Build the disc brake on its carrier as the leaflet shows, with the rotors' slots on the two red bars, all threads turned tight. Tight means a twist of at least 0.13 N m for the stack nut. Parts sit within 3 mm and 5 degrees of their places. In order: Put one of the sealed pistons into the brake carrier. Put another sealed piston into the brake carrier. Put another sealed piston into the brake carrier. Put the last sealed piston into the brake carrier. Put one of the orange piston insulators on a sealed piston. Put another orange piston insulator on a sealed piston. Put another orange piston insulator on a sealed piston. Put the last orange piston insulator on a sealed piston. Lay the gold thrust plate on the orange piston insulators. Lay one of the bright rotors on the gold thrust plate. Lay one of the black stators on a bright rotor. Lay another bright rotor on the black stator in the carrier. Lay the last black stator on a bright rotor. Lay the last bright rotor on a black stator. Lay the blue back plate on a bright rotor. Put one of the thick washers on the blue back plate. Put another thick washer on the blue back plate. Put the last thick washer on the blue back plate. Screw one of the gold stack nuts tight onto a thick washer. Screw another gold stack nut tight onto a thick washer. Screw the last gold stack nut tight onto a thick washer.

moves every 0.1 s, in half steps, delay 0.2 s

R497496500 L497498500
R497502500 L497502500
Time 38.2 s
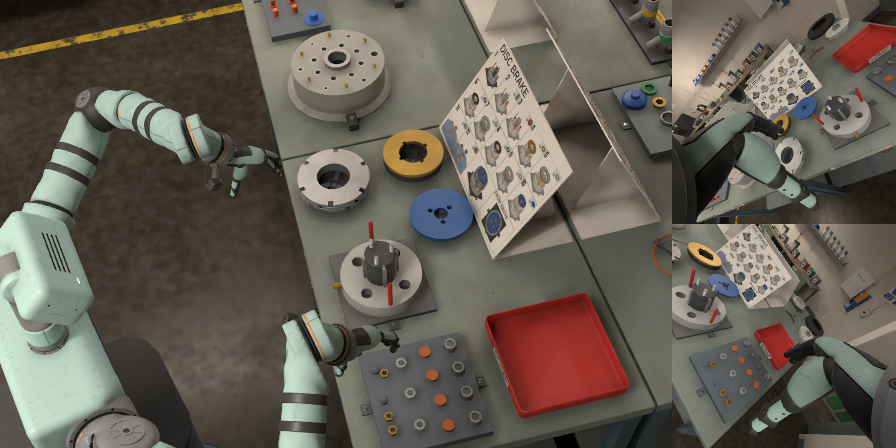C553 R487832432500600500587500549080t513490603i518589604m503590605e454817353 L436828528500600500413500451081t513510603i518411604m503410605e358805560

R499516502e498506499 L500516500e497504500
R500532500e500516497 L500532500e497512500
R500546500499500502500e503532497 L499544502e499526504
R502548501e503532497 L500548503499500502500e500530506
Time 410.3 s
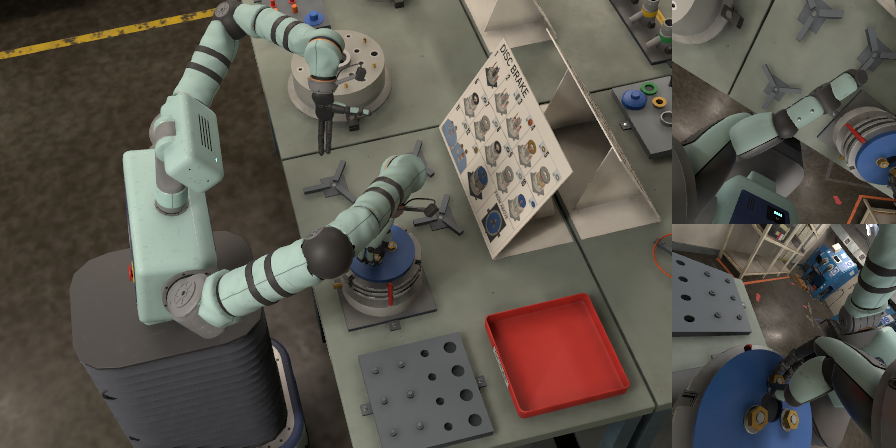C553 R493877514500600500422500437010t514528604i518550605m503551605e472814473 L468856576500541409519411459071t601496542i519411604m504415608e414829650

R496498499500606500500e498524426
R496498499500606500500
R496498499500602500500
R496498499501586498500
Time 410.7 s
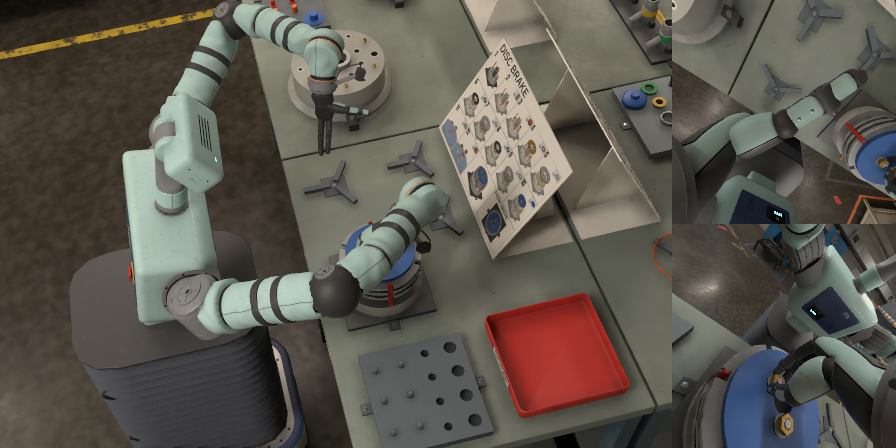C553 R493877514501600500401501513010t514528604i518550605m503551605e473821457 L468856576500541409519411459071t601496542i519411604m504415608e414829650

R496498499503564500500t500511497
R497496500503536500500
hold
hold
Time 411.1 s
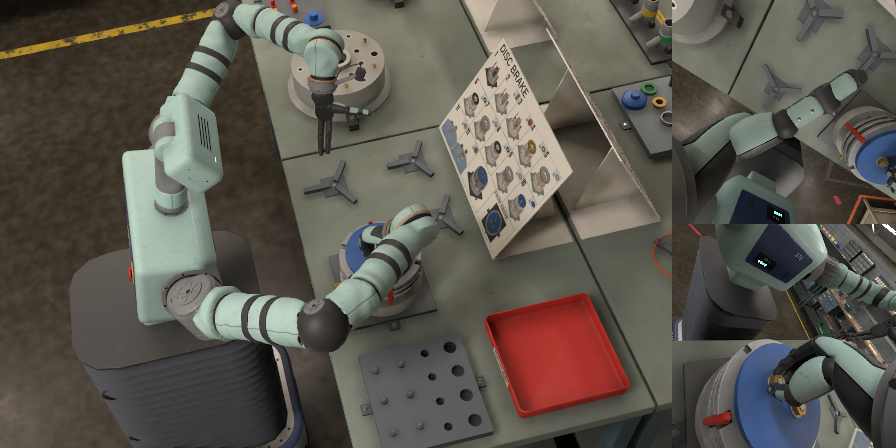C553 R492877514500600500429500571010t513528604i518549605m503551605e468823442 L468856576500541409519411459071t601496542i519411604m504415608e414829650

hold
R497498500498496499500t500506498i499497499m500497499
R497498500498492499500t500501500i500499500m500500501
R499498502500484500500t500499500i500501500m500501500
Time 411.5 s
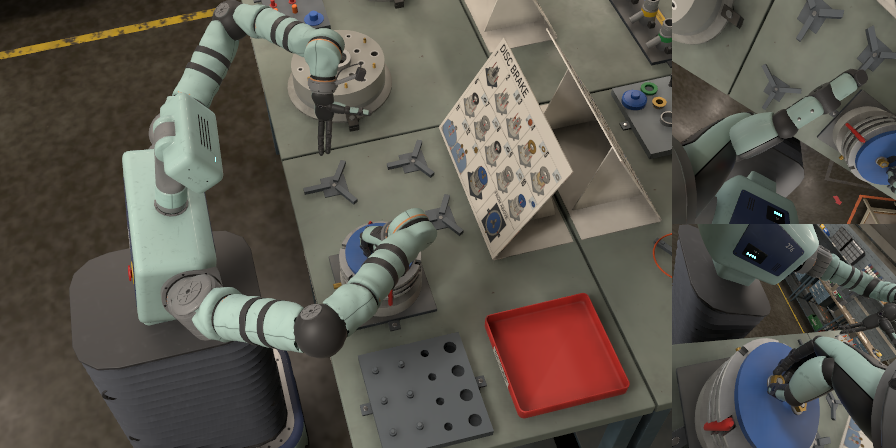C553 R492877514500600500433500574010t513528604i518549605m503551605e467823441 L468856576500541409519411459071t601496542i519411604m504415608e414829650

R497498503500468500500t500499500i500502500m500502500e515498532
R499498502500438500500t500498500i500502500m500503500
R499498502500410500500t499498500i500503500m500503500
R499498502498398499500t499495500i500505500m500504500
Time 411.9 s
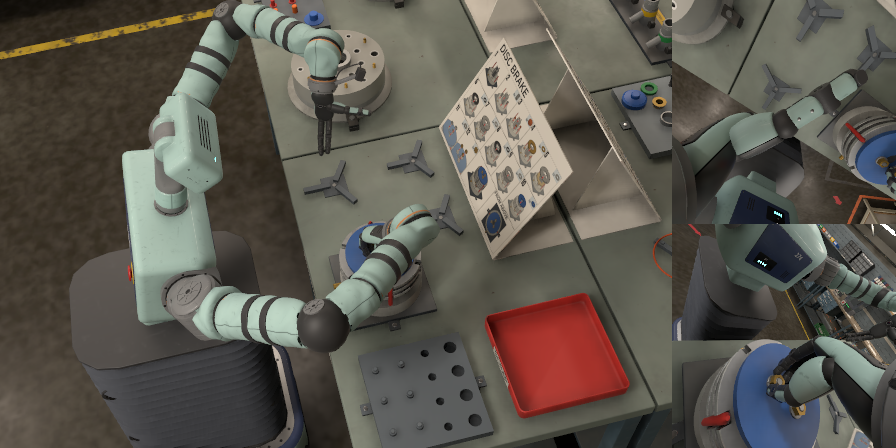C553 R492877514500600500423500564014t513525604i518551605m503552605e469822444 L468856576500542409519411459071t601496542i519411604m504415608e414829650

R499498502498400499500t499495500i500505500m500504500e515484587
R497496500497416500500t500497500
R496496499497438500500
R496498499500466500500
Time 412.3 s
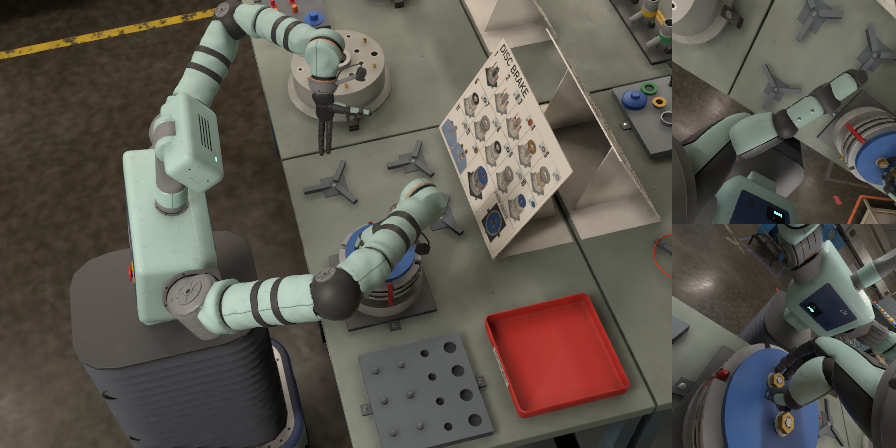C553 R493877514501600501400501497023t513521605i518556605m503557605e474821460 L469856577500541409519411459071t601496542i519411604m504415608e414829650

R498498499500488500500
hold
hold
Rm501500500
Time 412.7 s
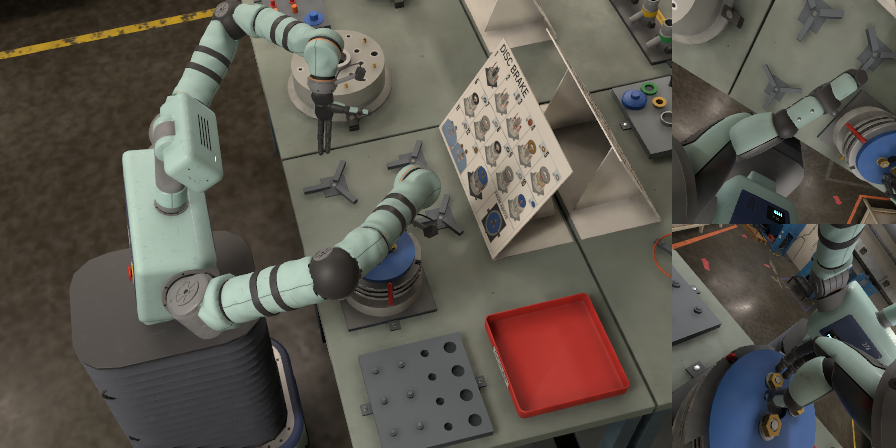C553 R492877514500600500405500468025t513520604i518557605m503558605e474818466 L468856577500541409518411459071t601496542i519411604m504415608e414829650

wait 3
Rt500501500
R497498497
hold
R497498497
hold
hold
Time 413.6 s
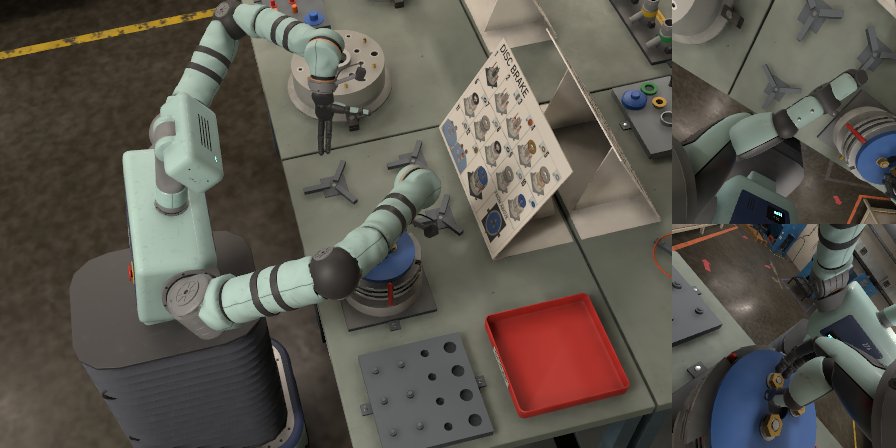C553 R493877514500600500405500468024t513521604i518557605m504558605e474818466 L468856577500541409519411459071t601496542i519411604m504415608e414829650

R497496497500504500500t500505500i499495500m500495500
R497496497500508500500i499491500
R497496497500508500500t500505500i500496500m500495500
Rt500504500i500495500m500495500
R498498499501502498500t500499500i500501500m500495500
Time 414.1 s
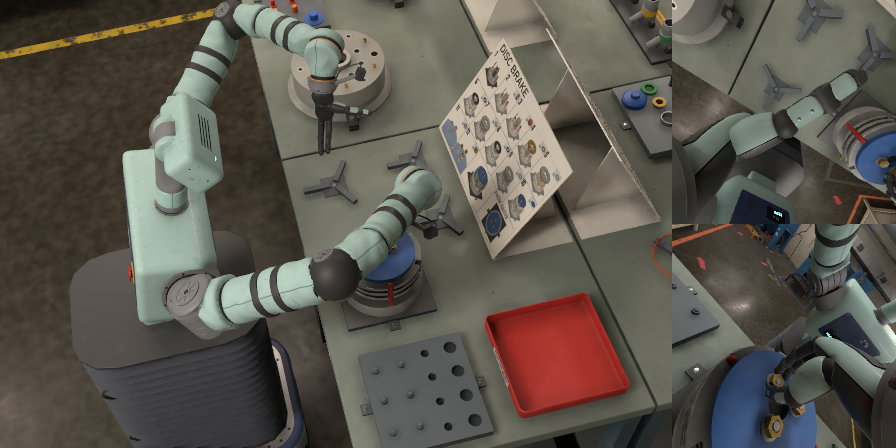C553 R492877514500600500404500472016t513524605i517552605m504554605e474819466 L468856577500541409519411459071t601496542i519411604m504415608e414829650

R498498499500502500500t501509497i500493498m500498499
R498498499500502500500t502516494i499489495m500497497
R497498500500506500500t502523491i499484494m500494496
R496498499500522500500i499486494
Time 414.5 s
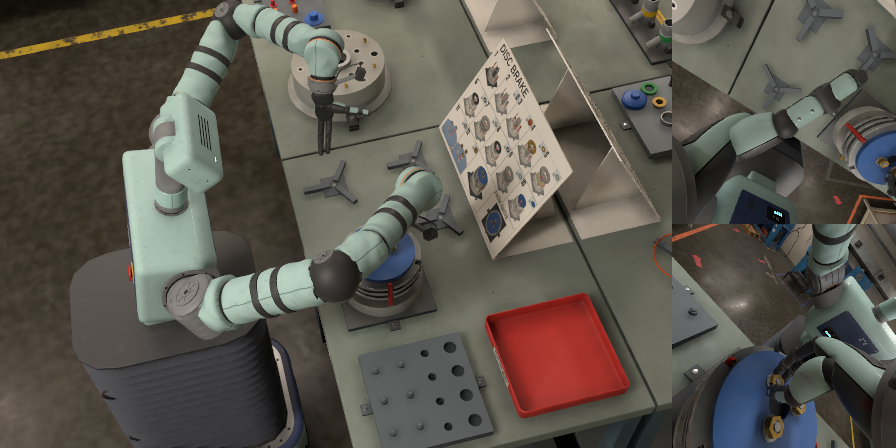C553 R492877514500600500403500474012t513526604i518550605m504551605e474819465 L468856576500541409518411459071t601496542i519411604m504415608e414829650

R497496500500544500500t502523490i499484493m500493497
R497498500501570498500t502522491i499486494
R496498502501592498500t502519492e491514434
R499498502500602500500
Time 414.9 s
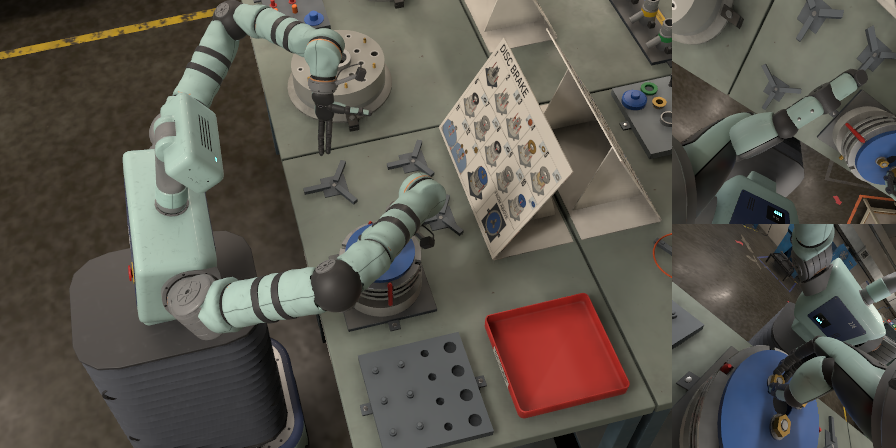C553 R493877514500600500400500498009t513528604i518549605m503551605e474820461 L468856576500541409519411459071t601496542i519411604m504415608e414829650

R499498502500604500500i499487495
R499498502503604500500t504522490i499485493m501491496
R502498501503602500500t506525489i498484493m501490496
R502498501502584501500t509528487i497483492m501489495
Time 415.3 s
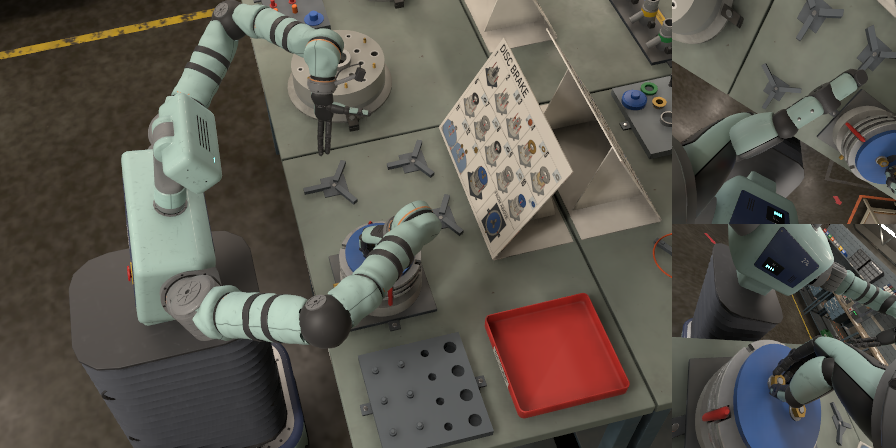C553 R492877514501600499427501568009t510528603i519548604m503552605e470822445 L468856576500542409518411459071t601496542i519411604m504415608e414829650

R503496503501568498500m500487494e468486467
R505498504501564498500t513529486i498482491m500485493
R507498504500562500500t515528486i498484492
R510498501498558499500t518527488i498486494m500486494
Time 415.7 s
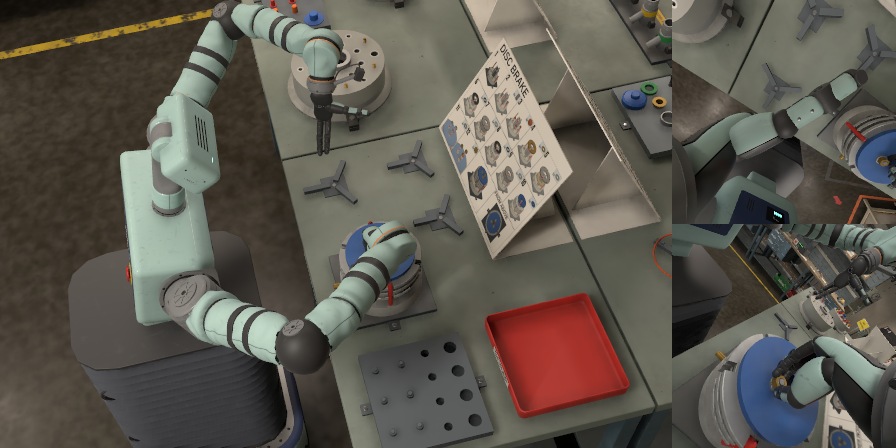C553 R491877514500600500479500598008t504529603i518546604m504553605e461821433 L468856576500542409518411459071t601496542i519411604m504415608e414829650

R510498501500552497500t520526489i498488495
R510498498500540497500t522525489i498489495
R507500495498528499500t522524490i499489495m500490496
R504500495498516499500t521522492i499491496m500492497
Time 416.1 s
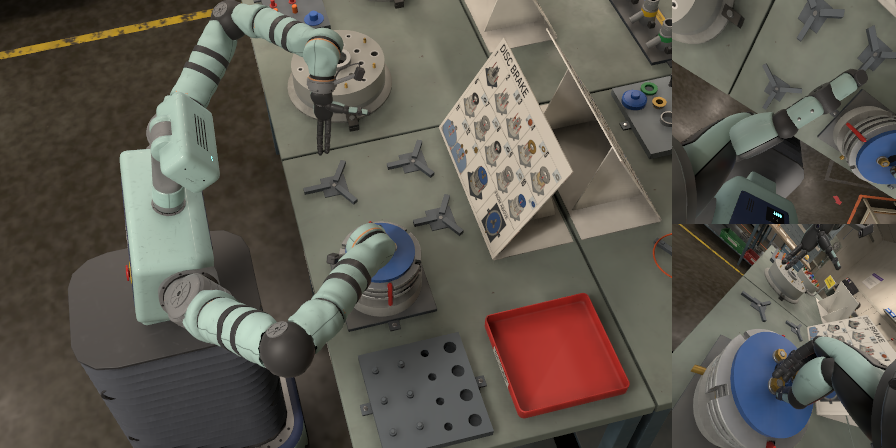C553 R492877515500600501520499598006t502529602i518545604m504550605e455817429 L468856577500541409518411459071t601496542i519411604m504415608e414829650

Rt519520493m500493497
R500500494t518518494m500494498
Rt517517494m500495497
Rt516516495i497490496m500495498
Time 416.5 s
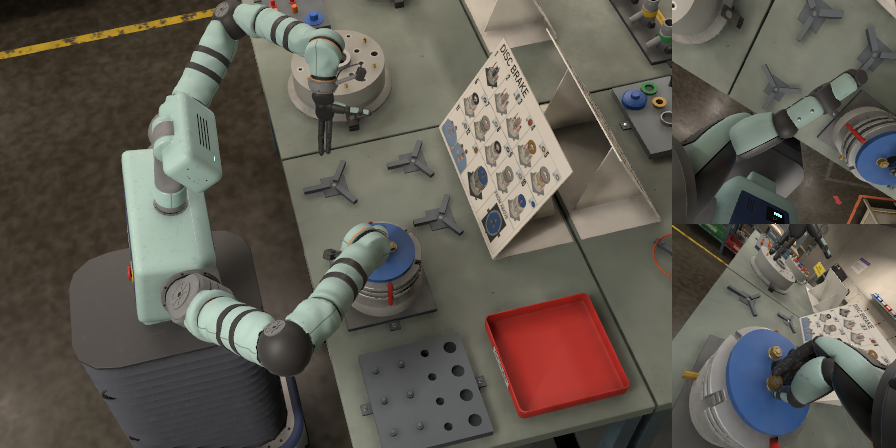C553 R492877515500600501529499596007t505528603i520547605m504550605e454816429 L468856576500541409519411459071t601496542i519411604m504415608e414829650

hold
Rt511513496i498491496m500496498
R498500496497498500500t505504499i499497499m500498499
R500500497497496500500t500499500i501500500m500501500
R500500497498496499500i500501500
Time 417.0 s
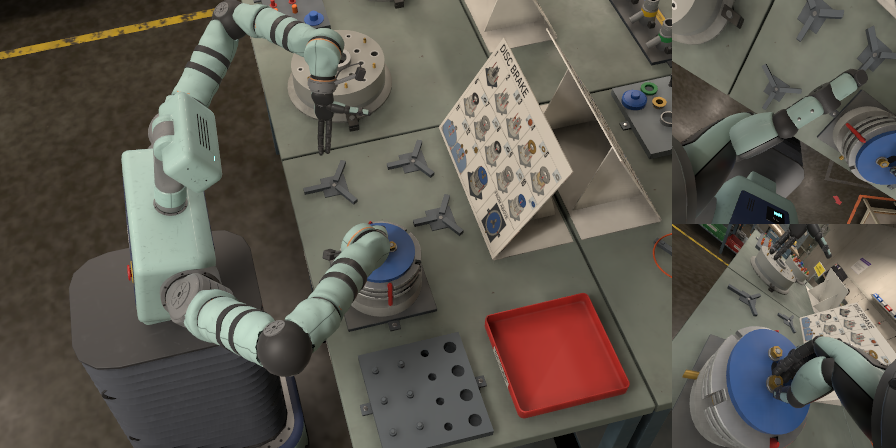C553 R492877515500600501529499596008t505528603i519548605m504550604e454816429 L468856577500541409518411459071t601496542i519411604m504415608e414829650

R498500496498494499500t501498500i500502500m500502500
R497500497498484499500t501497500i500502500m500503500
R497498500500470500500t502494500i500506499m500506500
R497498500499444502500t505494501i500508500m500507501
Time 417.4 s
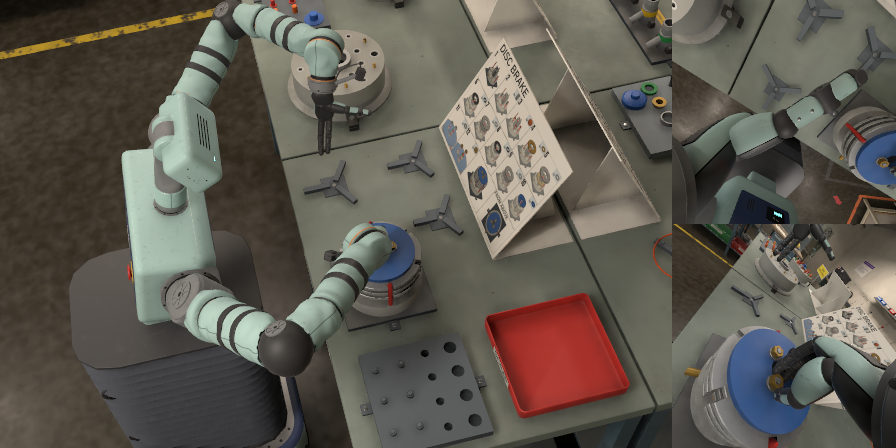C553 R492877514500600500525500597012t504527603i520551605m504552605e454816429 L468856576500541409518411459071t601496542i519411604m504415608e414829650

R498498499497420500500t506496501i498506500m500504501
R498498499500410500500t506498501
R498498499502410501500e543514548
R497498500502424501500i499500500
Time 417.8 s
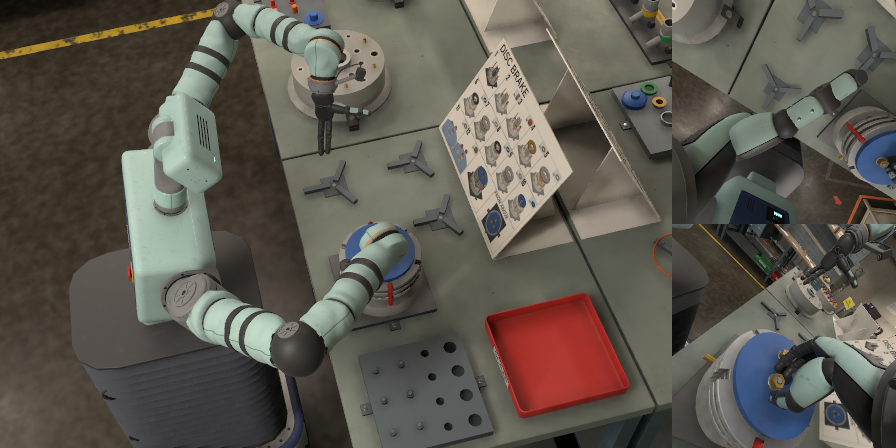C553 R492877514500600499485501599024t508521604i520558605m503558605e460820432 L468856576500542409519411459071t601496542i519411604m504415608e414829650

R497496500500444500500
R497496500498468499500
hold
hold
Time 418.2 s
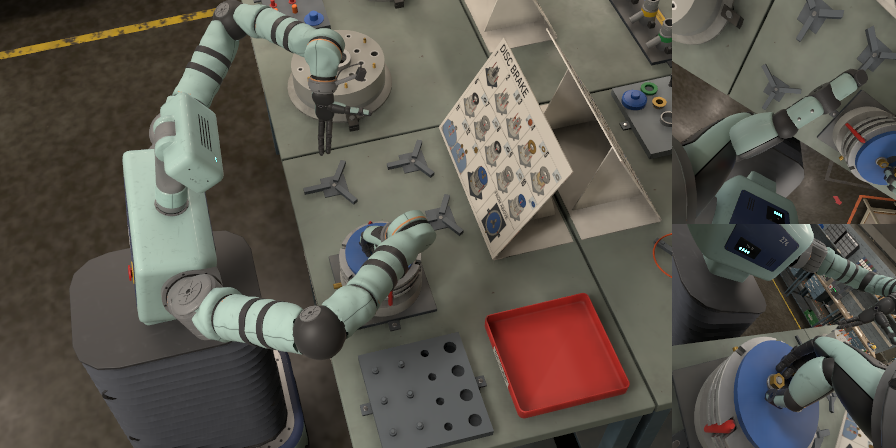C553 R493877514500600501434499575025t512520604i518558605m503558605e467823440 L468856576500541409519411459071t601496542i519411604m504415608e414829650

hold
Rt501500500
R498498499
hold
hold
